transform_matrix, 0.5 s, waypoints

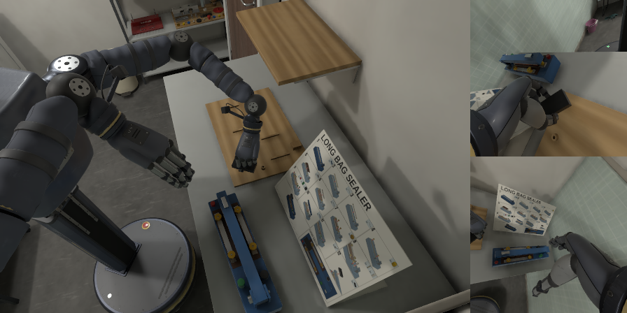R 440 29 438, 0 0 -100, 100 0 0, 96, tips 15 -12 123, 21 106 124, 4 106 125, -13 107 122, -28 104 102. L 519 308 91, 0 2 -100, 5 100 2, 22, tips 15 -21 124, 15 -71 125, 7 -45 63, -10 -43 56, -22 -41 51. Camera 728 -245 931, -24 55 -80, 95 30 -8
right matrix: 0.000 1.000 -0.001 0.440 1.000 0.000 0.000 0.029 0.000 -0.001 -1.000 0.438; gripper: 0.096; thumb: 0.015 -0.012 0.123; index: 0.021 0.106 0.124; middle: 0.004 0.106 0.125; ring: -0.013 0.107 0.122; little: -0.028 0.104 0.102
left matrix: -0.999 0.048 0.004 0.519 0.048 0.999 0.022 0.308 -0.003 0.022 -1.000 0.091; gripper: 0.022; thumb: 0.015 -0.021 0.124; index: 0.015 -0.071 0.125; middle: 0.007 -0.045 0.063; ring: -0.010 -0.043 0.056; little: -0.022 -0.041 0.051

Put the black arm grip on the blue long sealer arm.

right matrix: 0.000 1.000 0.000 0.440 1.000 0.000 0.001 0.029 0.001 0.000 -1.000 0.439
left matrix: -0.820 0.572 0.023 0.514 0.572 0.819 0.039 0.187 0.003 0.045 -0.999 0.163; gripper: 0.007; thumb: 0.016 -0.034 0.122; index: 0.017 -0.058 0.122; middle: 0.007 -0.044 0.063; little: -0.021 -0.041 0.051
